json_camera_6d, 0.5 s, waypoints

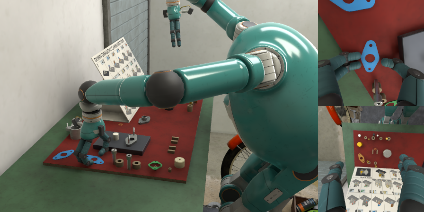R 79 -291 1497, 13 92 38, -9 39 -92, 126, tips 0 -75 146, 12 74 147, -12 74 147. L -209 175 1115, -2 92 39, 56 -32 77, 41, tips 0 30 129, 12 -28 130, -12 -28 130. Base. Camera 610, 2 -92 -39
{"right": {"position": [0.079, -0.291, 1.497], "rotation": [0.987, -0.084, -0.136, -0.092, 0.392, -0.915], "gripper": 0.126, "thumb": [0.000, -0.075, 0.146], "index": [0.012, 0.074, 0.147], "middle": [-0.012, 0.074, 0.147]}, "left": {"position": [-0.209, 0.175, 1.115], "rotation": [-0.832, -0.232, 0.504, 0.555, -0.316, 0.769], "gripper": 0.041, "thumb": [0.000, 0.030, 0.129], "index": [0.012, -0.028, 0.130], "middle": [-0.012, -0.028, 0.130]}, "base": [0.000, 0.000, 0.000]}

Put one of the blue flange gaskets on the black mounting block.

{"right": {"position": [0.079, -0.291, 1.497], "rotation": [0.987, -0.084, -0.136, -0.092, 0.392, -0.915], "gripper": 0.126, "thumb": [0.000, -0.075, 0.146], "index": [0.012, 0.074, 0.147], "middle": [-0.012, 0.074, 0.147]}, "left": {"position": [-0.209, 0.179, 1.117], "rotation": [-0.827, -0.236, 0.511, 0.562, -0.314, 0.765], "gripper": 0.041, "thumb": [0.000, 0.029, 0.129], "index": [0.012, -0.028, 0.130], "middle": [-0.012, -0.028, 0.130]}, "base": [-0.001, 0.000, 0.000]}
